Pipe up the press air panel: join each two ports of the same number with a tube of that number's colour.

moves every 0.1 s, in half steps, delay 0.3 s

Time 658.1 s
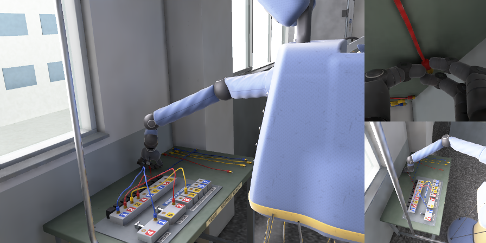C516 R443695692486584553404477512000t500490656i515515659m485501655e555575658

R501492497500498500500t500516490i500481491m500492496
R501478496497496499500t500513492i500483493m500495497
R494452487493488498500t500511493i500484493m500496498
R487426473484476497500t500508495i500487494m500499499
R480410456477464493500t500507496i500488495m500500499
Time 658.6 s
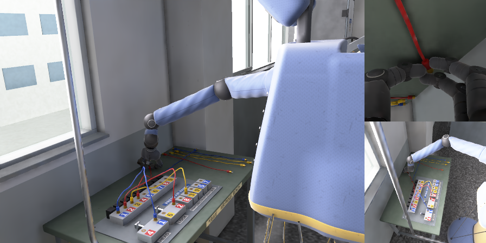C516 R443694691486584552403477511000t500490658i515515660m485500656e556574659

R472404444473452487500t500508495i500488494m500499499e505444509
R462414430477442486500t500509494i500486493
R457438421481436487500
R454458414485432486500
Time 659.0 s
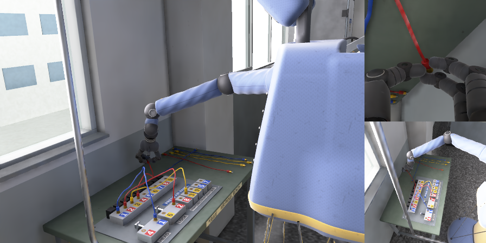C516 R439678684480591537402481492000t500490659i515515661m485501657e561564662

R451466410490430486500e445476477
R453472410494430487500t500508495e441476472
R453468408495430489500e429476468
R454470407496430487500
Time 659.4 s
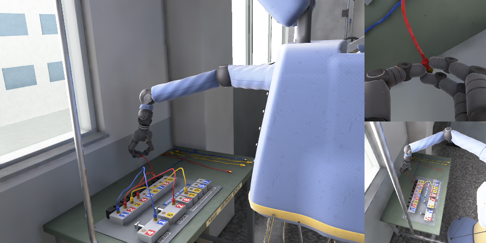C516 R430666666478596514416488447000t500490659i515515661m485502657e554556660

R453470408500430485500
R454474407502430485500
R455472409502430487500e406464435
R457474409505432488500e405448425
